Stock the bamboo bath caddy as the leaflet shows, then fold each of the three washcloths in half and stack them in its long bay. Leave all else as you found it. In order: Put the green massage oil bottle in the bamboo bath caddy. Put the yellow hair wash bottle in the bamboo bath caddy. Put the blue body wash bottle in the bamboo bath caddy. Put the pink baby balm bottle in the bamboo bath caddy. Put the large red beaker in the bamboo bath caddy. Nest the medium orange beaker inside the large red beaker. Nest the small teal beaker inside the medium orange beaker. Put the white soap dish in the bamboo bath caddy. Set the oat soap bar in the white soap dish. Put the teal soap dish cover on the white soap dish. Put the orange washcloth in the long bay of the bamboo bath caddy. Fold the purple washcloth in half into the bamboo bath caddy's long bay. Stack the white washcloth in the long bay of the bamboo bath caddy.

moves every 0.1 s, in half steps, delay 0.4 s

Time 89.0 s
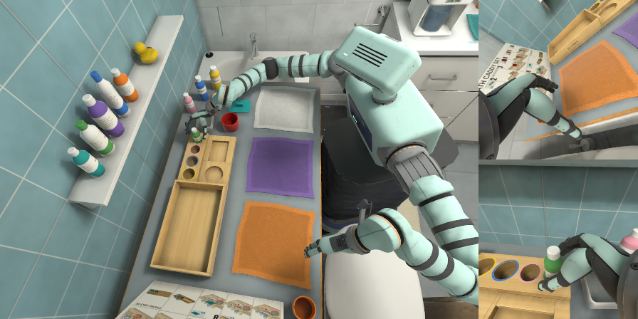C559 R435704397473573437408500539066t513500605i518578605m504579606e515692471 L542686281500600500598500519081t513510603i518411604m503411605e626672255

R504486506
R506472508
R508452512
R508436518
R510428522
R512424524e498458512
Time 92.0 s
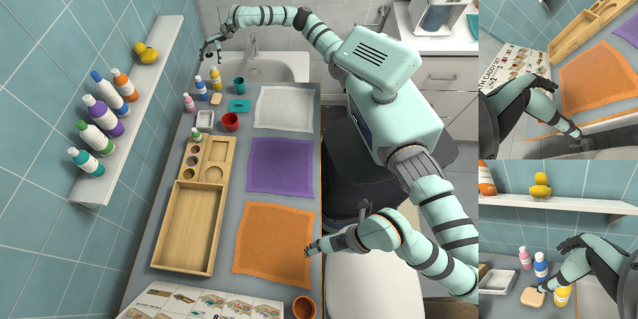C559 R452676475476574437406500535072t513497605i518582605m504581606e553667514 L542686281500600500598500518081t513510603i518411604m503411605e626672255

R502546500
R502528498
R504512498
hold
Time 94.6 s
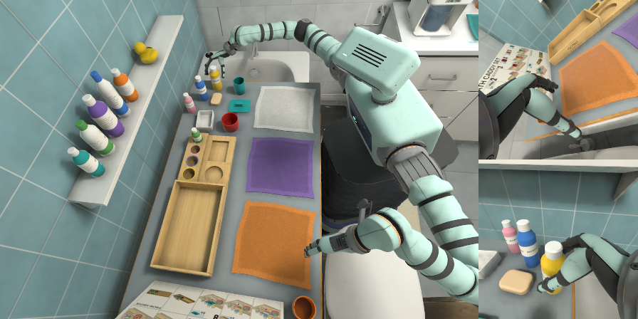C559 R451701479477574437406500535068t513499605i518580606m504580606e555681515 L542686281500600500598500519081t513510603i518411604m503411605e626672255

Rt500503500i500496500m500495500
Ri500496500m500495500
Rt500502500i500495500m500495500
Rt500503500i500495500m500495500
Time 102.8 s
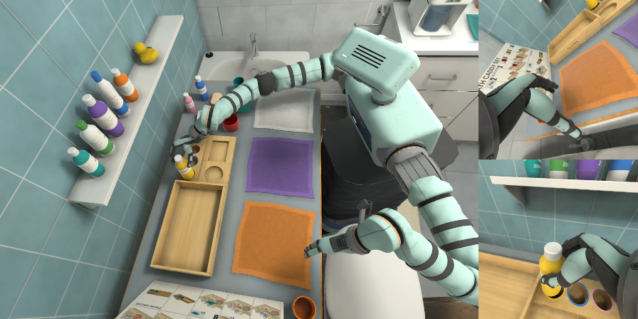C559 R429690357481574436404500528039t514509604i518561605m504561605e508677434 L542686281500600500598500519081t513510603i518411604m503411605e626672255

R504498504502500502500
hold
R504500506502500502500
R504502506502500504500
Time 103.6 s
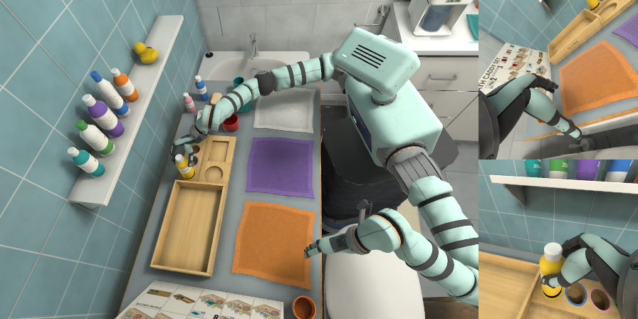C559 R429691358480575437404498528039t513509605i518561605m504561605e508677435 L542686281500600500598500518081t513510603i518411604m503411605e626672255

R504494502
hold
hold
hold
hold
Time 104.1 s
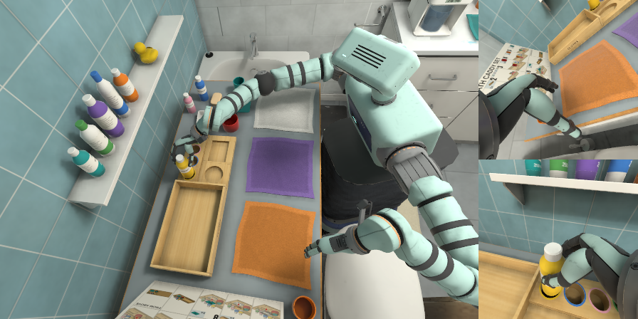C559 R429692359479575438404496528039t513509605i518561605m504561605e508678436 L542686281500600500598500518081t513510603i518411604m503411605e626672255

R504498502
R504500502
R504502500
R504504500
R502504502
R502504504
R504506504
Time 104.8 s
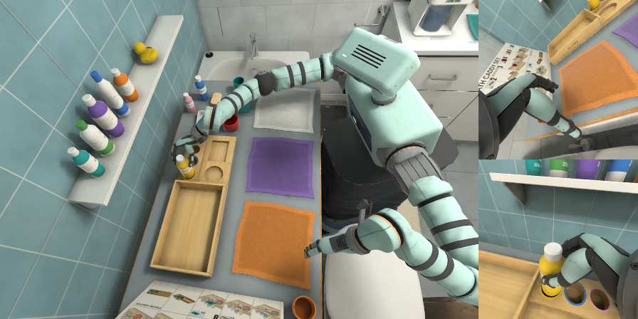C559 R429692358479575438404496528039t513509605i518561605m504561605e508678436 L542686281500600500598500518081t513510603i518411604m503411605e626672255

R504506504
R502506502
R502506502
R504506502
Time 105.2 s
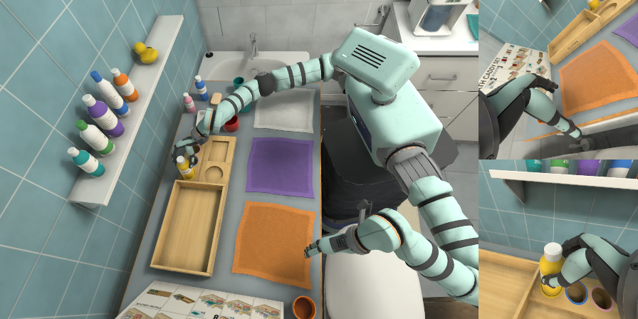C559 R429694358479575438404496528039t513509605i518561605m504561605e508679435 L542686281500600500598500519081t513510603i518411604m503411605e626672255

R504504502
R504504502e502498496
R502506504e502498496
R502504504
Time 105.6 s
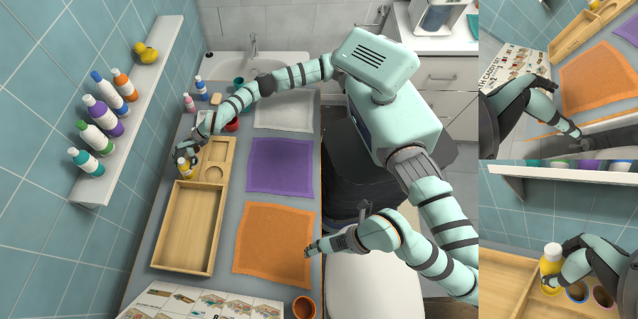C559 R429696358479575438404496528039t513509605i518561605m504561605e508681436 L542686281500600500598500518081t513510603i518411604m503411605e626672255

R504504502
R504502502
hold
hold
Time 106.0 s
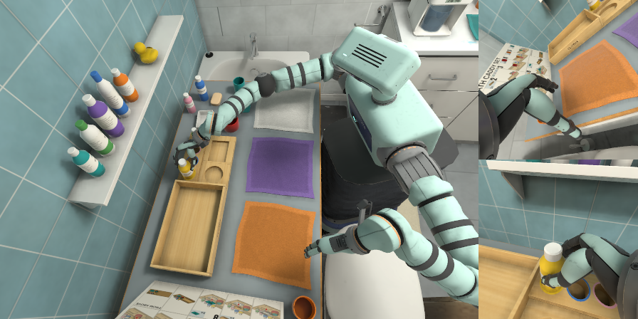C559 R429698358479575438404496528039t513509605i518561605m504561605e508681436 L542686281500600500598500519081t513510603i518411604m503411605e626672255

R502496502
hold
hold
hold
hold
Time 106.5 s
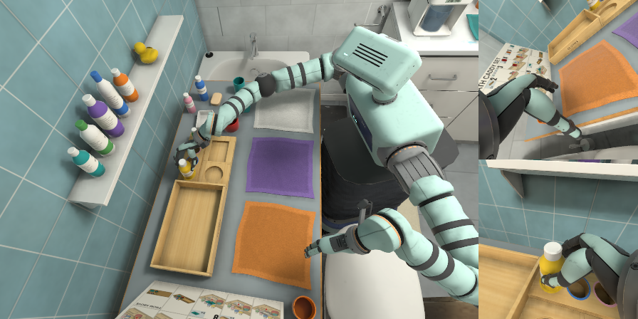C559 R430699358479575438404496528039t513509605i518561605m504561605e508681436 L542686281500600500598500518081t513510603i518411604m503411605e626672255

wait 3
Rt500513499i499492499m500495499
Rt500504500i500498500m500499500
Rt500499500i500501500m500501500
Rt500499500i500501500m500501500
Rt500498500i500502500m500502500
Rt500498500i500502500m500502500
Rt500494500i500508500m500509500
Rt500491500i500514500m500514500
Rt500491500i500514500m500515500
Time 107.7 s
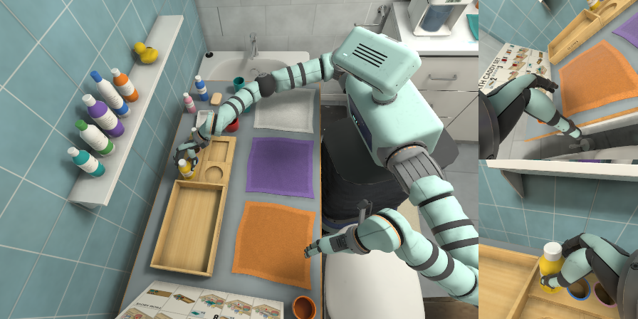C559 R429699358479575438404496528043t513507605i517563606m504563606e508681436 L542686281500600500598500518081t513510603i518411604m503411605e626672255

Rt499495499m500510499
Rt499500499m500504499
Rt500501500
Rt500501500
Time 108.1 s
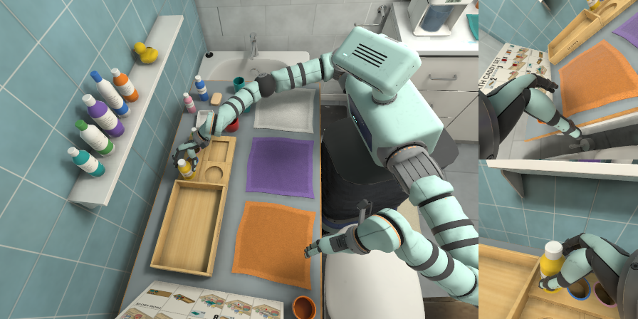C559 R429699358479575438404496528060t513501605i517573606m503573606e508681436 L542686281500600500598500519081t513510603i518411604m503411605e626672255

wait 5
R504488506
R506478512
R508458518
R508438524
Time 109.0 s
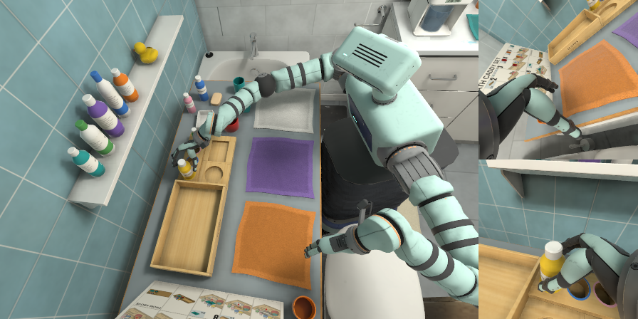C559 R429699358479575438404496528068t513499604i518579606m503579605e508681436 L542686281500600500598500518081t513510603i518411604m503411605e626672255

R510428528
R511428532
R511438538
R509450546
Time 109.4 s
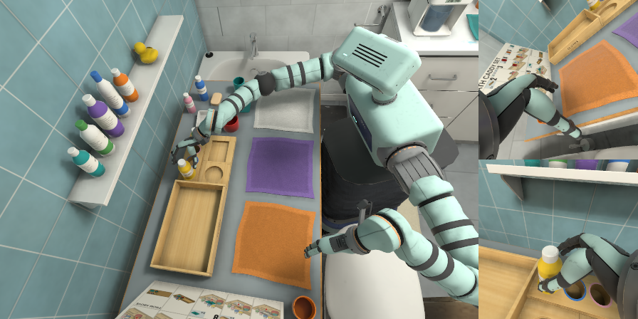C559 R430696359479576438404496528068t513499604i518579606m503579605e508680438 L542686281500600500598500518081t513510603i518411604m503411605e626672255

R507466560
R505482570502498498500e503494556
R505492576
R507496578
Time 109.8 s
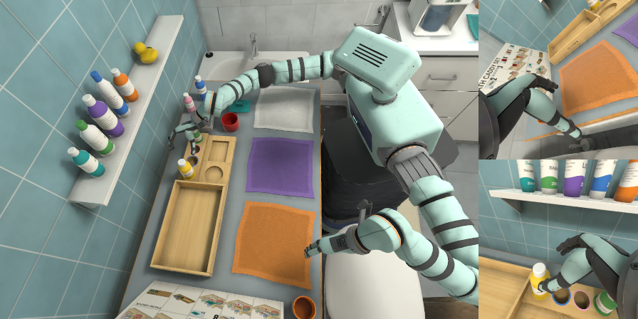C559 R432681365479575438404496528068t513499604i518579606m503579605e507674443 L542686281500600500598500518081t513510603i518411604m503411605e626672255

R507494580502500498500
R505496580
R505496580502498498500
R505496580
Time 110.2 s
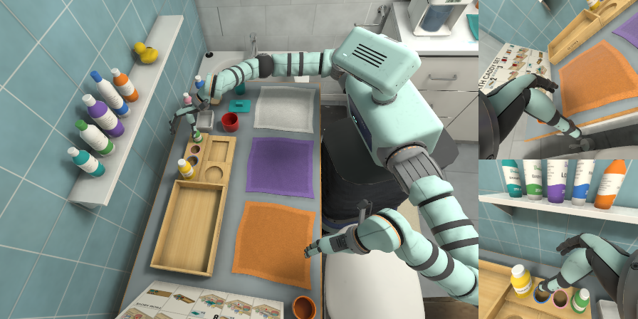C559 R433676381480576438404497527068t513499604i518579606m503579605e508673456 L542686281500600500598500518081t513510603i518411604m503411605e626672255

R505496580502500498500
R505496578502500498500
R507496578
R507496580502498498500
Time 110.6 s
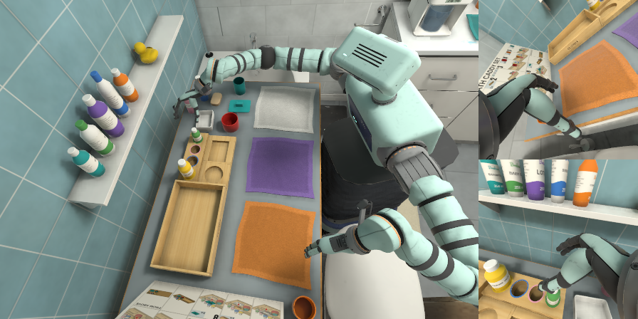C559 R434676396480577439404497527068t513499604i518579606m503579605e511674469 L542686281500600500598500518081t513510603i518411604m503411605e626672255

R505498580
R505498578502500498500
R505496578
R505496578502500498500
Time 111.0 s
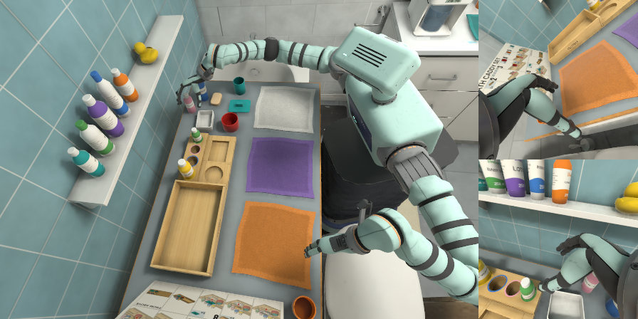C559 R435675415482578440404498526068t513499604i518579606m503579605e517674481 L542686281500600500598500518081t513510603i518411604m503411605e626672255

R507496578
R507496578502498498500
R505496578
R505496578502500500500
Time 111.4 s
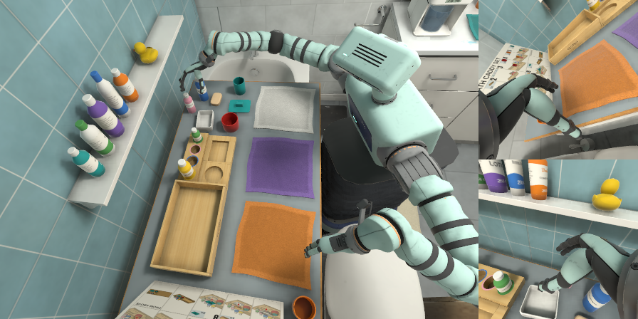C559 R436675433483579441403498526068t513499604i518579606m503579605e523673491 L542686281500600500598500518081t513510603i518411604m503411605e626672255

R505498576502500500500
R505504570502500498500
R503518554502500498500
R501534534
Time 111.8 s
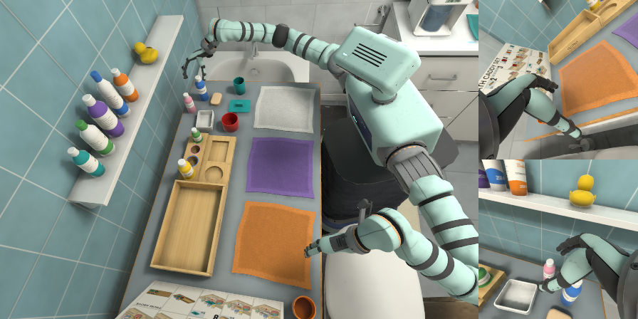C559 R437675450485580442403499525068t513499604i518579606m503579605e529672497 L542686281500600500598500518081t513510603i518411604m503411605e626672255

R498552512
R496566496
R496570486
R496564482
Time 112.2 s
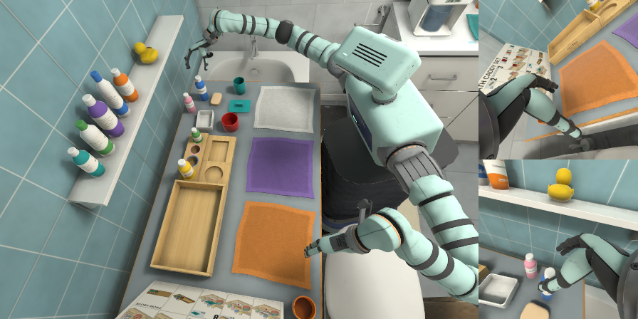C559 R438677465485580443403500524068t513499604i518579606m503579605e533672502 L542686281500600500598500518081t513510603i518411604m503411605e626672255

R496546484
R500526490
R502510494
hold
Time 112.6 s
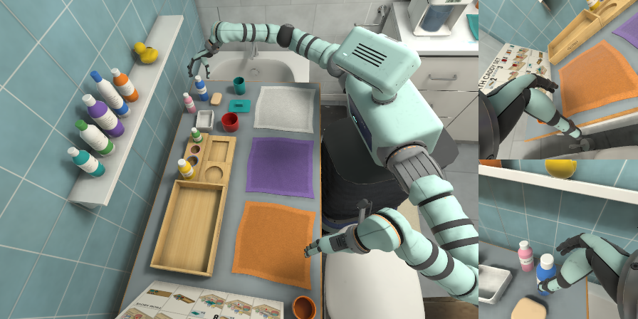C559 R437689466485581443403500525068t513499604i518579606m503579605e535678503 L542686281500600500598500518081t513510603i518411604m503411605e626672255

hold
hold
hold
hold
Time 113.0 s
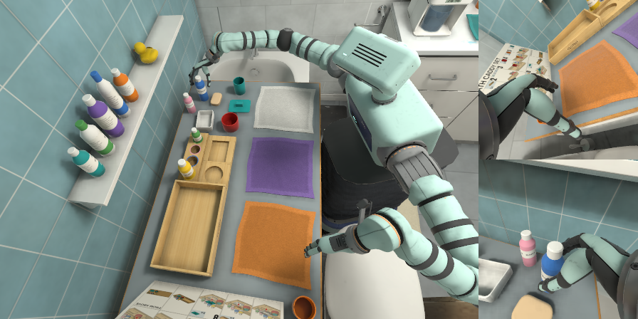C559 R436699463485581443403500525068t513499604i518579606m503579605e535682502 L542686281500600500598500518081t513510603i518411604m503411605e626672255

R502498498
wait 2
R502496500
hold
Rt500504500i500499499m500497500
Rt500506500i500497499m500495500
Rt500506500i500496500m500495500
Rt500506500i500494500m500495500
Rt500506500i500494500m500495500
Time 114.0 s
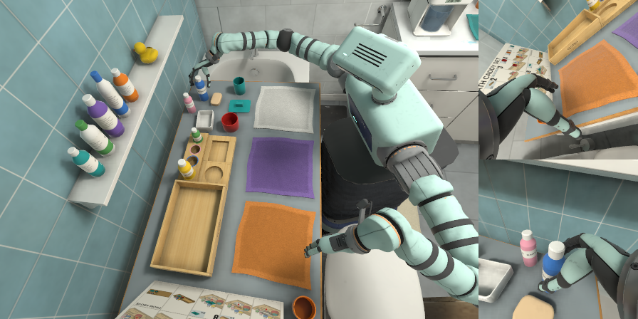C559 R435699462485581443403500525068t513499604i518579606m503579605e534682502 L542686281500600500598500519081t513510603i518411604m503411605e626672255

Rt500505500i500495500m500495500
Rt500505500i500494500m500495500
Rt500505500i500495500m500495500
Rt500505500i500495500m500495500
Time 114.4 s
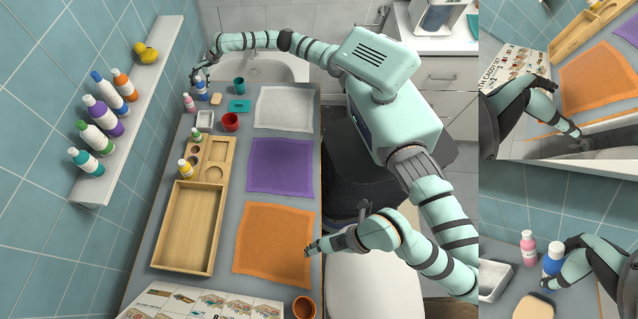C559 R435699462485581443403500525057t513505604i517575605m503574605e534682502 L542686281500600500598500518081t513510603i518411604m503411605e626672255

Ri500495500m500495500
Rt500504500i500495500m500495500
Ri500495500m500495500
Ri500499500m500499500
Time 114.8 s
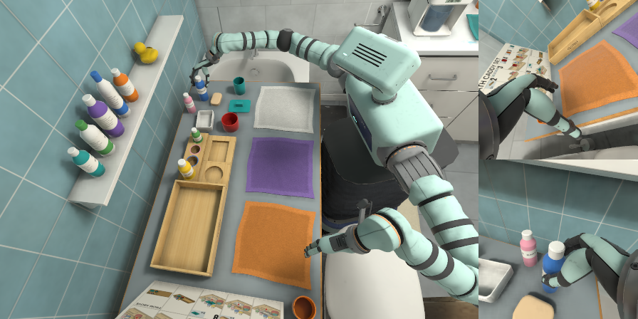C559 R435699462485581443403500525045t513511604i517568605m504568605e534682502 L542686281500600500598500519081t513510603i518411604m503411605e626672255

Rt500509499i500496499m500499499
Rt501516498i500492499m500497499
Rt501517497i500491499m500495499
Rt501517497i500489498m500493499
Ri500488498
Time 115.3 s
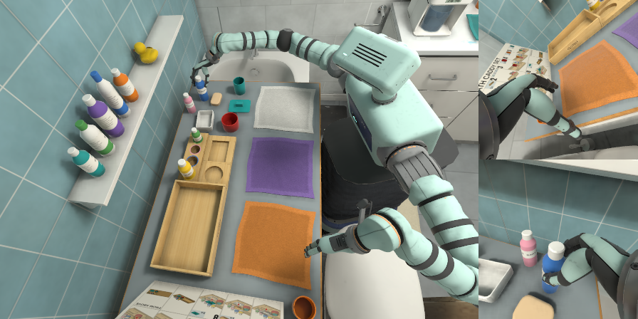C559 R435699462485581443403500525038t513513604i517563605m504563605e534682502 L542686281500600500598500518081t513510603i518411604m503411605e626672255

Rm500493498
hold
hold
hold
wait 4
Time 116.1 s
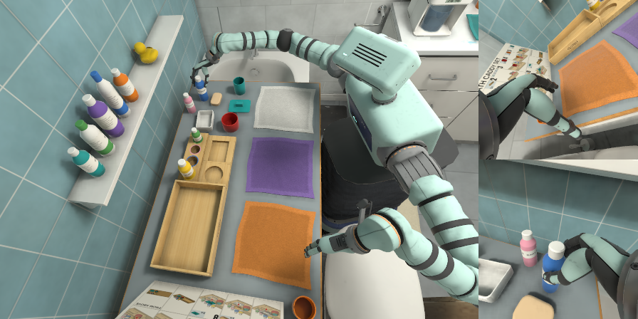C559 R435699462485581443403500525035t513515605i518563605m503563605e534682502 L542686281500600500598500518081t513510603i518411604m503411605e626672255

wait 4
R504486500
R506474500
R508454500
R510438500
R512430498
R512428498
R510428498
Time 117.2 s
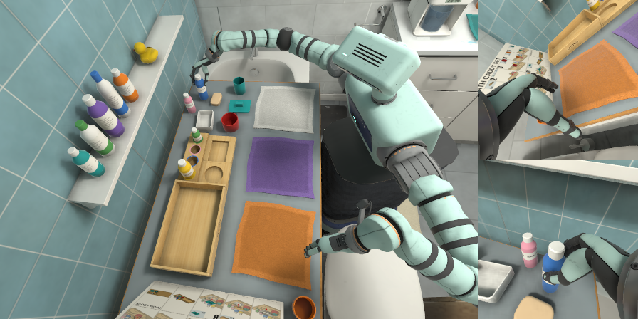C559 R436697462485581443403500525035t513515605i518562605m503563605e534681502 L542686281500600500598500519081t513510603i518411604m503411605e626672255

R510430498
R510436492
R510446482
R507460466500498500500
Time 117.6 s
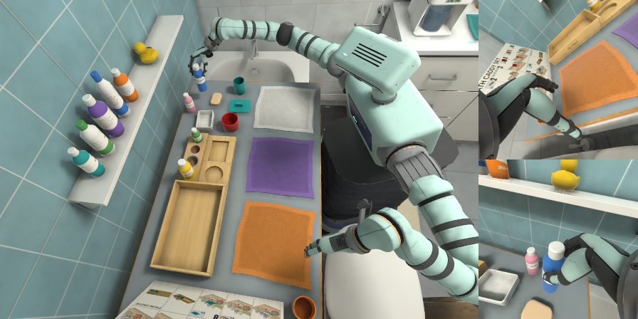C559 R438681462485581443403500525035t513515605i518562605m503563605e534674502 L542686281500600500598500519081t513510603i518411604m503411605e626672255

R503474452
R499486440500498500500
R499494434
R499496432500498502500
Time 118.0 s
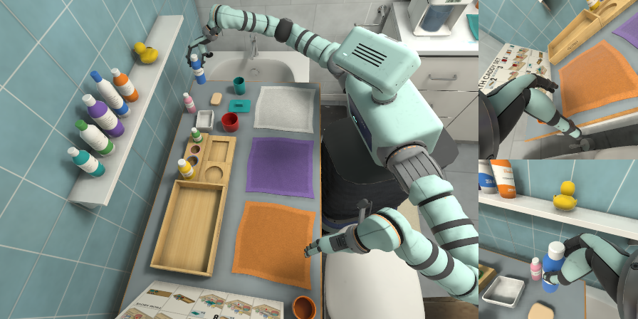C559 R439669459485581443403500525035t513515605i518562605m503563605e532669500 L542686281500600500598500519081t513510603i518411604m503411605e626672255

R499496432
R499496432500498500500
R499496432498496500500
R499496432
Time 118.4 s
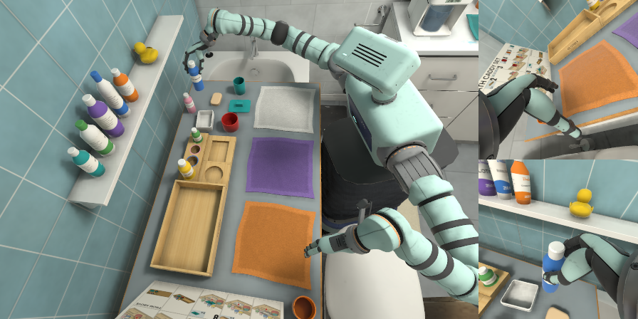C559 R439667447486581443403500523035t513515605i518562605m503563605e527668495 L542686281500600500598500519081t513510603i518411604m503411605e626672255

R499496432500498500500
R499496432
R499496434500498502500t502517496i499489498m501494499
R499496434
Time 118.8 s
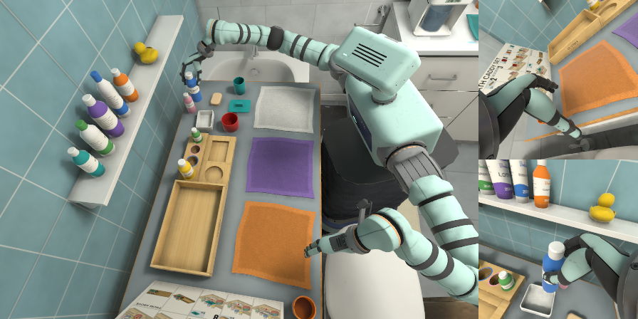C559 R438667430487581442402500521035t513515605i518562605m503563605e521668488 L542686281500600500598500519081t513510603i518411604m503411605e626672255

R499496434498498500500
R499496432
R499496434500498500500
R499496434
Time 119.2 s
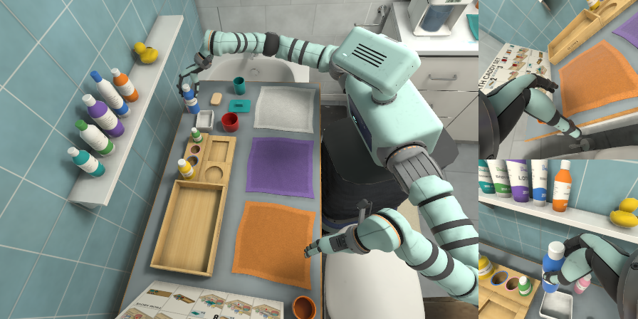C559 R437667417488581443402500520035t513515605i518562605m503563605e516668480 L542686281500600500598500519081t513510603i518411604m503411605e626672255

R497498434500498502500
R495502434
R493502434
R493504436
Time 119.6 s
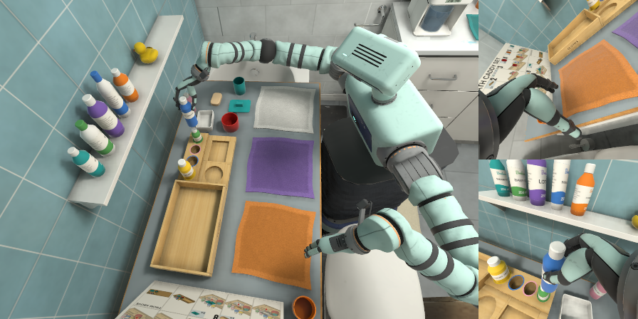C559 R436667399489581442402500518035t513515605i518563605m504563605e511667469 L542686281500600500598500519081t513510603i518411604m503411605e626672255

R493506438
R493514446
R495526458
R496538474
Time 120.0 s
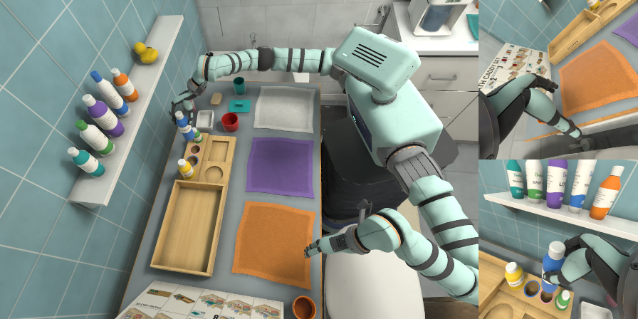C559 R434668384490581442402500517035t513515604i518563605m504563605e508666457 L542686281500600500598500519081t513510603i518411604m503411605e626672255

R498550486
R502556494
R502556500
R502542502
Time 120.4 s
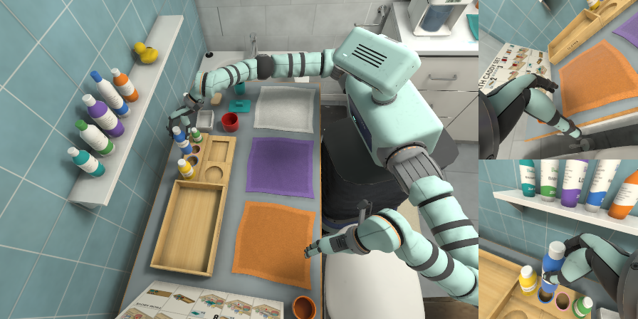C559 R432673373489581442402500518035t513515604i518563605m504563605e507667446 L542686281500600500598500519081t513510603i518411604m503411605e626672255

R504524502
R504508502
hold
hold
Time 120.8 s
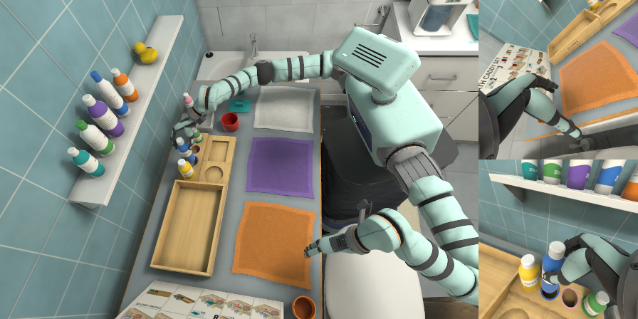C559 R431686371489581442402499518035t513515604i518563605m504563605e507674445 L542686281500600500598500518081t513510603i518411604m503411605e626672255

hold
hold
hold
hold
R504496504
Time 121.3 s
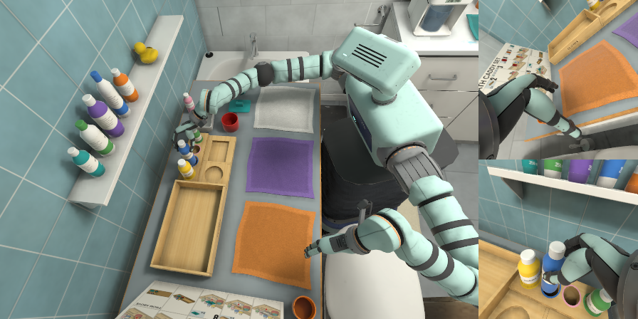C559 R431689371489581442402499518035t513515604i518563605m504563605e507676446 L542686281500600500598500519081t513510603i518411604m503411605e626672255

hold
R502496504
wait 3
R504496504
R504498504502500500500
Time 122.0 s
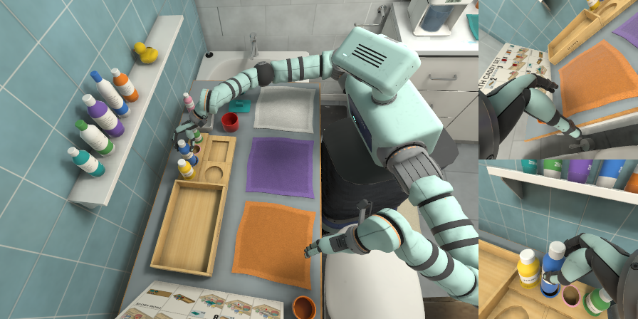C559 R431689371489581442402499518035t513515604i518563605m504563605e507676446 L542686281500600500598500518081t513510603i518411604m503411605e626672255

R504500504
R504502504502500500500
R504504504502500500500
R504504504502500500500e500496498
R502504504
